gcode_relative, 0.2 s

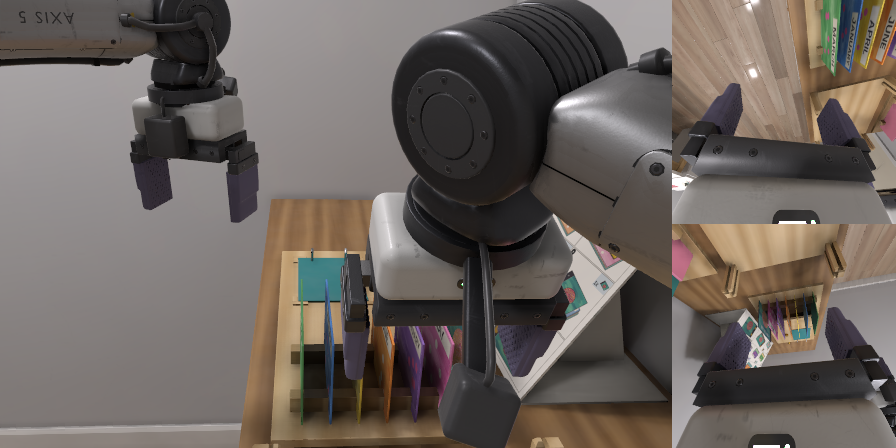R 223 -7 252, 34 0 -94, 1 100 0, 94. L 477 181 257, 2 -5 -100, -42 -91 3, 94. Base. Camera -67 84 452, 92 -8 -38, -7 -100 3

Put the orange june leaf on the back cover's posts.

M100 (base) 62.0 0.4 0.0
